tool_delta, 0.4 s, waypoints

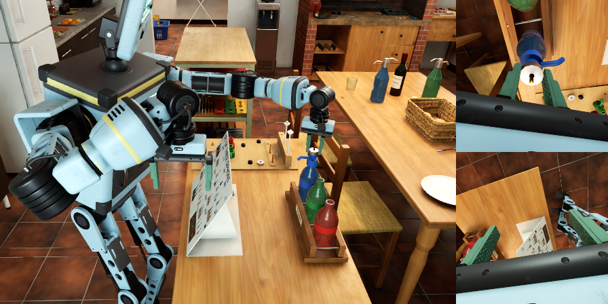R -97 497 702, 0 100 -1, -100 0 3, 110. L 334 681 1191, -1 100 -1, -94 0 34, 33. Base. Camera 941, 1 50 86, 100 -2 0

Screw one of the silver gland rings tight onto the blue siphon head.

R500499500 L497500500501499600468 B500500500
